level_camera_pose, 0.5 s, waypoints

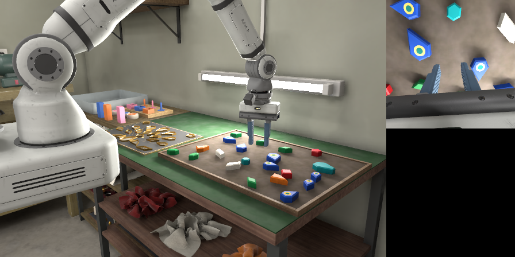R 191 302 919, 0 100 0, -90 0 44, 36. Base. Camera 355, -1 27 96, 100 3 0
R548576480500600500410500544036 B500500500

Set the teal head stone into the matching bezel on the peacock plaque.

R536576462500600500412500548036
